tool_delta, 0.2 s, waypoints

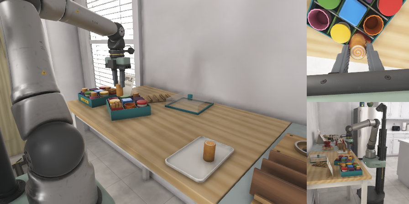R -157 188 828, 1 100 -1, 84 -1 -54, 29. Base. Camera 339, 0 31 95, 100 1 0

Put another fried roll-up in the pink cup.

R525448503501501500499 B500500500
